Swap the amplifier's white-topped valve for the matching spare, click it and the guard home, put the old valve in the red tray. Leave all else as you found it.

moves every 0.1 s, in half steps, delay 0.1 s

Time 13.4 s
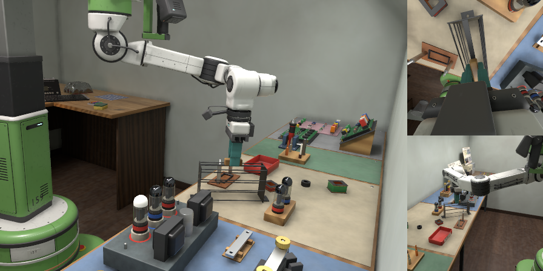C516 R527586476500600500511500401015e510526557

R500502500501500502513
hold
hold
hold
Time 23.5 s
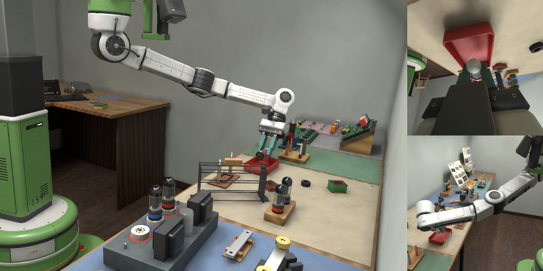C516 R562601542470584454584500445028e499540581

R502546506
R501540504
R498526501
R500512500
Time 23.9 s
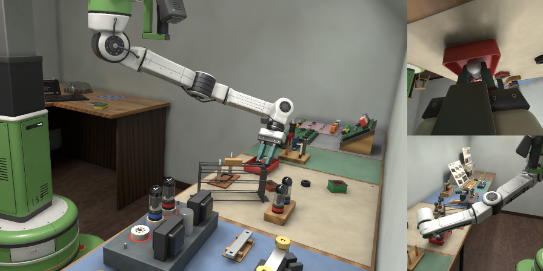C516 R563610543470584454583500445028e500543576

hold
R500498500
hold
hold
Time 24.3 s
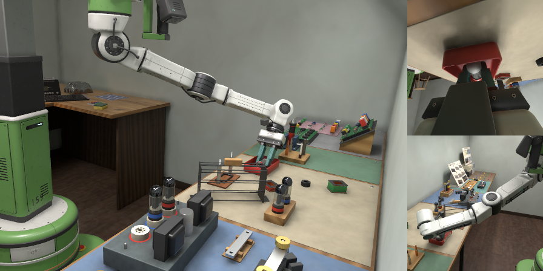C516 R563610543470584454584500445028e500543576

R500500500500500500510
hold
hold
hold
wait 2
